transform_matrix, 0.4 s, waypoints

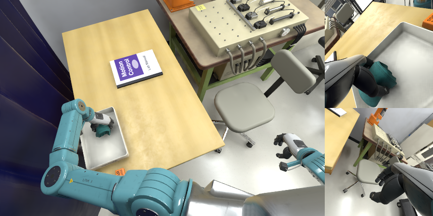R 401 -132 888, 0 0 -100, 99 17 0, 31, tips 15 24 124, 21 70 125, 4 70 125. L 252 635 782, -23 26 -94, -62 70 34, 46, tips 15 -17 125, 21 -78 126, 4 -77 126. Base. Camera 76 216 1616, 41 19 -89, 35 -93 -3
right matrix: -0.168 0.986 0.003 0.401 0.986 0.168 -0.003 -0.132 -0.004 0.002 -1.000 0.888; gripper: 0.031; thumb: 0.015 0.024 0.124; index: 0.021 0.070 0.125; middle: 0.004 0.070 0.125
left matrix: -0.748 -0.624 -0.226 0.252 -0.664 0.702 0.259 0.635 -0.003 0.344 -0.939 0.782; gripper: 0.046; thumb: 0.015 -0.017 0.125; index: 0.021 -0.078 0.126; middle: 0.004 -0.077 0.126
base: 0.000 0.000 0.000

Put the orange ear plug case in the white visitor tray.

right matrix: -0.168 0.986 0.003 0.400 0.986 0.168 -0.003 -0.132 -0.003 0.002 -1.000 0.888; thumb: 0.015 0.024 0.125; index: 0.021 0.069 0.126
left matrix: -0.748 -0.640 -0.174 0.252 -0.664 0.721 0.200 0.636 -0.002 0.265 -0.964 0.785; gripper: 0.071; thumb: 0.015 -0.004 0.125; index: 0.021 -0.090 0.125; middle: 0.004 -0.091 0.125
